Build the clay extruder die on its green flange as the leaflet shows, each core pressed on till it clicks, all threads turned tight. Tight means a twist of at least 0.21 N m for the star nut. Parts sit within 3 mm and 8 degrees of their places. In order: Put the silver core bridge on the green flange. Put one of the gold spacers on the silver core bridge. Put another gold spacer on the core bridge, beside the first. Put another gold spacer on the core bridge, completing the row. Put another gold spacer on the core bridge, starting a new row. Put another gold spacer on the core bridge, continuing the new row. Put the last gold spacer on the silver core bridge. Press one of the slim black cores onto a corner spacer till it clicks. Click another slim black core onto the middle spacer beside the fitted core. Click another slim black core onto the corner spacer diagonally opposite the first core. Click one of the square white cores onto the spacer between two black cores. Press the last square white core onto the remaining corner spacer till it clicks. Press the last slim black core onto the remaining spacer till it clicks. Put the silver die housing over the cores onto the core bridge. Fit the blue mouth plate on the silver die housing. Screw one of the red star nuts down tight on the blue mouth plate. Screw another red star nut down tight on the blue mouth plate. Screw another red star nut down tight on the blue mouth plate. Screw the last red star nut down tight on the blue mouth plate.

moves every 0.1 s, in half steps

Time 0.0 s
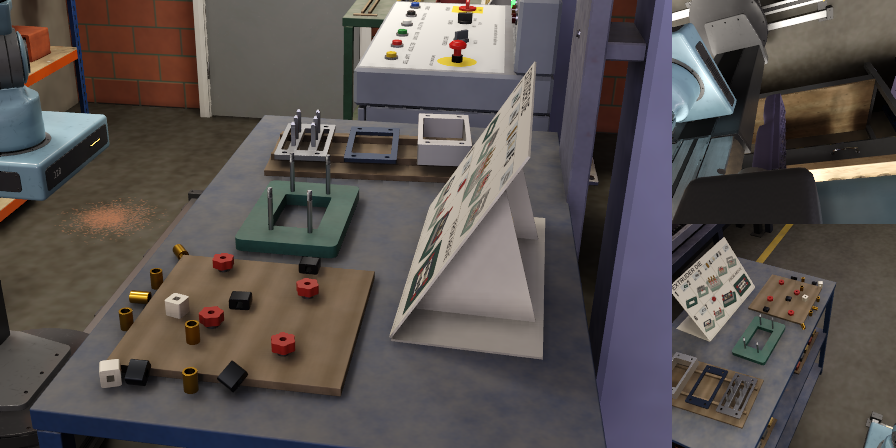C525 R348573582500600500482500402072e336510662

R500500500500500500489
R513504507500496500500
R531512518498488500500
R554520531496480501500
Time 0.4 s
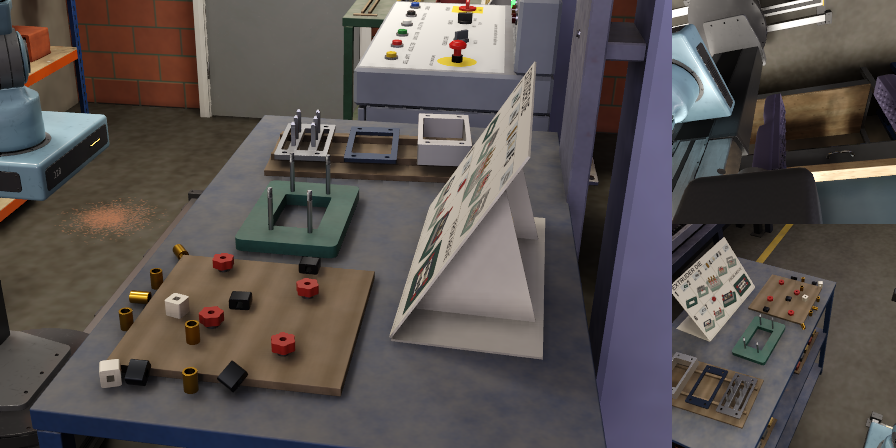C525 R353575584500600499488499401061e336509663

R572526542496474501500
R585530549496468501500
R591534550496466501500
R590534552493466503500
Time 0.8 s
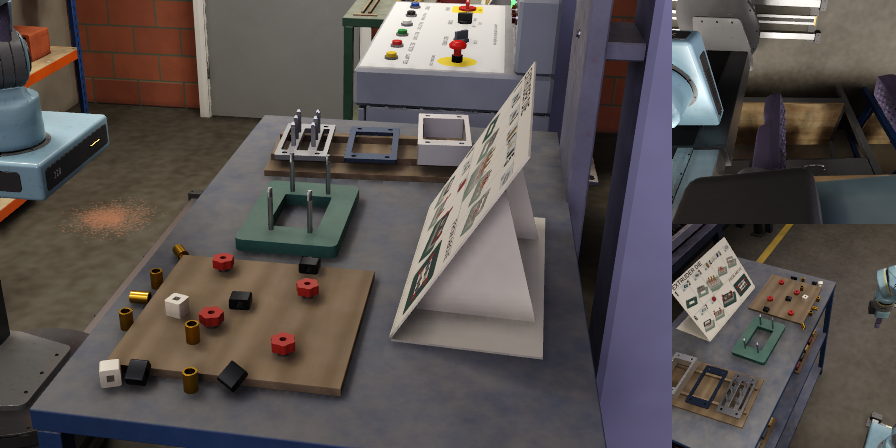C525 R372582594499600495512496401061e336509667

R590532552493468503500
R590532552496468501500
R593534551496466501500
R593534551495466503500
